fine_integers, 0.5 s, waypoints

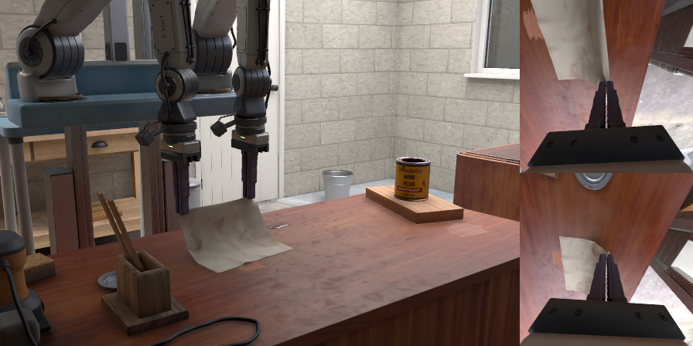R 536 -17 98, 1 0 -100, -99 -15 -1, 3. L 512 156 98, -6 1 -100, -99 -15 6, 2. Camera 1494 -463 403, -81 54 -22, 55 83 0
53580,-1681,9759,-23748,20477,-33,257,51188,15647,9803,23530,-20275,-804,242

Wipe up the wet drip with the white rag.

49711,3605,20243,-23676,21532,901,544,48281,21123,20335,21854,-19943,-2006,557
